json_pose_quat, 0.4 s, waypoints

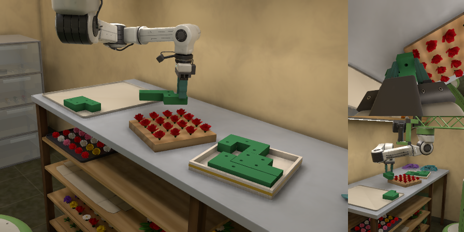R 712 -89 113, 0 1 -100, -59 -81 0, 44. Base. Camera -220 -1026 484, 65 68 -33, 73 -68 4
{"arm": {"position": [0.712, -0.089, 0.113], "rotation": [0.003, -0.951, 0.309, 0.003], "gripper": 0.044}, "base": [0.000, 0.000, 0.000]}

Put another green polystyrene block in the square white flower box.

{"arm": {"position": [0.679, -0.234, 0.113], "rotation": [0.001, -0.990, 0.141, 0.003], "gripper": 0.040}}
